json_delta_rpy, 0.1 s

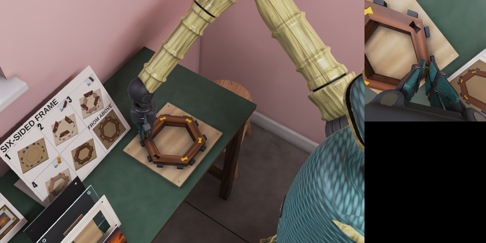R 710 -237 66, 0 0 -100, 97 25 0, 13. Base. Camera 291 537 1314, 20 -56 -81, -94 -34 0

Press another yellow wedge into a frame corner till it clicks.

{"arm": {"grip": 0.00}}
